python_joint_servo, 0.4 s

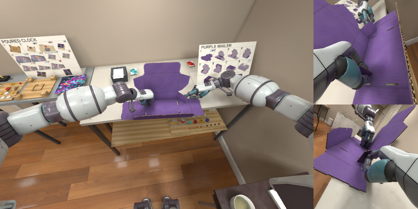R joints 64 53 -70 70 138 -66 -98, 672 -303 856, 1 41 -91, 5 91 40, 0, tips 44 96 117, 39 136 150, 7 50 81. L joints 69 44 -81 108 49 -38 6, 632 17 874, 19 -6 -98, -46 88 -15, 0, tips 19 -49 152, 29 -66 155, 6 -68 155. Torso joints 541. Base. Head -4 53. Camera 137 -6 1511, 60 -4 -80, -7 -100 0
right.servo_j([1.118, 0.928, -1.218, 1.215, 2.414, -1.154, -1.716])
right.gripper.move(0.000)
right.move_thumb(0.044, 0.096, 0.117)
right.move_index(0.039, 0.136, 0.150)
right.move_middle(0.007, 0.050, 0.081)
left.servo_j([1.202, 0.770, -1.421, 1.884, 0.862, -0.661, 0.105])
left.gripper.move(0.000)
left.move_thumb(0.019, -0.049, 0.152)
left.move_index(0.029, -0.066, 0.155)
left.move_middle(0.006, -0.068, 0.155)
torso.move(0.541)
base.move(0.000, 0.000, 0.000)
head.move(-0.071, 0.921)

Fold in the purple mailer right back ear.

right.servo_j([1.036, 1.011, -1.209, 1.478, 2.390, -0.852, -1.564])
right.move_index(0.040, 0.136, 0.150)
right.move_middle(0.007, 0.050, 0.080)
left.servo_j([1.192, 0.766, -1.426, 1.869, 0.861, -0.646, 0.099])
left.move_thumb(0.023, -0.061, 0.148)
left.move_index(0.029, -0.055, 0.151)
left.move_middle(0.006, -0.061, 0.152)
